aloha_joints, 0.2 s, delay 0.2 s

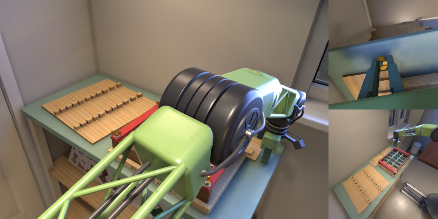R joints 15 68 48 0 64 80, 1112 -283 8, -1 0 -100, -100 9 1, 18. Torso joints 680. Base. Camera 377 -250 632, 75 37 -55, 45 -89 3
[0.263, 1.191, 0.841, -0.002, 1.116, 1.397, 0.17, 0.680, 0.000, 0.000, 0.000]

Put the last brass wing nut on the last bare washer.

[0.217, 1.191, 0.807, -0.010, 1.144, 1.075, 0.10, 0.681, 0.000, 0.000, 0.000]
